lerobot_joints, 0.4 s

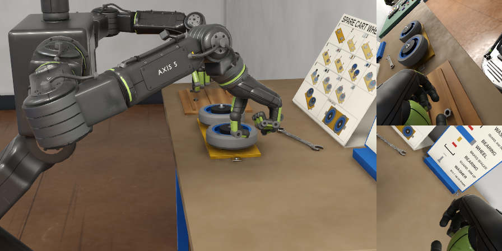R joints 82 87 -65 117 88 -70 16, 425 -364 120, 0 0 -100, 96 27 0, 13, tips 18 27 107, 17 67 107, 7 43 74, -10 40 66, -22 39 59. L joints 83 81 -85 98 127 -77 -76, 383 349 26, 0 -4 -100, -2 100 -4, 11, tips 17 -29 106, 18 -66 108, 6 -44 75, -10 -40 66, -22 -39 59. Torso joints 332. Base. Camera 200 -1458 508, 8 95 -31, 100 -9 -2
{"right_j1.pos": 82.0, "right_j2.pos": 86.7, "right_j3.pos": -64.9, "right_j4.pos": 116.9, "right_j5.pos": 87.8, "right_j6.pos": -70.0, "right_j7.pos": 15.8, "right_grip.pos": 14, "right_thumb_x.pos": 17.5, "right_thumb_y.pos": 26.8, "right_thumb_z.pos": 106.9, "right_index_x.pos": 17.3, "right_index_y.pos": 66.6, "right_index_z.pos": 107.4, "right_middle_x.pos": 6.6, "right_middle_y.pos": 43.1, "right_middle_z.pos": 74.0, "right_ring_x.pos": -9.5, "right_ring_y.pos": 40.2, "right_ring_z.pos": 65.6, "right_little_x.pos": -21.6, "right_little_y.pos": 39.3, "right_little_z.pos": 59.4, "left_j1.pos": 83.3, "left_j2.pos": 80.8, "left_j3.pos": -85.1, "left_j4.pos": 98.2, "left_j5.pos": 126.6, "left_j6.pos": -77.2, "left_j7.pos": -76.3, "left_grip.pos": 11, "left_thumb_x.pos": 17.1, "left_thumb_y.pos": -28.8, "left_thumb_z.pos": 106.1, "left_index_x.pos": 17.5, "left_index_y.pos": -65.7, "left_index_z.pos": 107.9, "left_middle_x.pos": 6.3, "left_middle_y.pos": -43.8, "left_middle_z.pos": 74.6, "left_ring_x.pos": -9.8, "left_ring_y.pos": -40.3, "left_ring_z.pos": 65.7, "left_little_x.pos": -21.6, "left_little_y.pos": -39.4, "left_little_z.pos": 59.5, "t1.pos": 332.2, "forward.pos": 0.0, "left.pos": 0.0, "turn_left.pos": 0.0}

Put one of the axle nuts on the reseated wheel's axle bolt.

{"right_j1.pos": 82.1, "right_j2.pos": 86.7, "right_j3.pos": -64.9, "right_j4.pos": 116.9, "right_j5.pos": 87.7, "right_j6.pos": -70.0, "right_j7.pos": 15.9, "right_grip.pos": 14, "right_thumb_x.pos": 17.0, "right_thumb_y.pos": 26.5, "right_thumb_z.pos": 106.2, "right_index_x.pos": 17.0, "right_index_y.pos": 66.7, "right_index_z.pos": 107.4, "right_middle_x.pos": 6.5, "right_middle_y.pos": 43.2, "right_middle_z.pos": 74.0, "right_ring_x.pos": -9.5, "right_ring_y.pos": 40.2, "right_ring_z.pos": 65.7, "right_little_x.pos": -21.3, "right_little_y.pos": 39.5, "right_little_z.pos": 59.6, "left_j1.pos": 81.5, "left_j2.pos": 80.8, "left_j3.pos": -85.8, "left_j4.pos": 98.2, "left_j5.pos": 126.2, "left_j6.pos": -74.8, "left_j7.pos": -77.2, "left_grip.pos": 11, "left_thumb_x.pos": 17.1, "left_thumb_y.pos": -28.4, "left_thumb_z.pos": 106.0, "left_index_x.pos": 16.9, "left_index_y.pos": -65.6, "left_index_z.pos": 108.1, "left_middle_x.pos": 6.2, "left_middle_y.pos": -44.0, "left_middle_z.pos": 74.4, "left_ring_x.pos": -9.9, "left_ring_y.pos": -39.7, "left_ring_z.pos": 66.4, "left_little_x.pos": -21.3, "left_little_y.pos": -39.4, "left_little_z.pos": 59.8, "t1.pos": 332.2, "forward.pos": -0.1, "left.pos": 0.1, "turn_left.pos": 0.0}
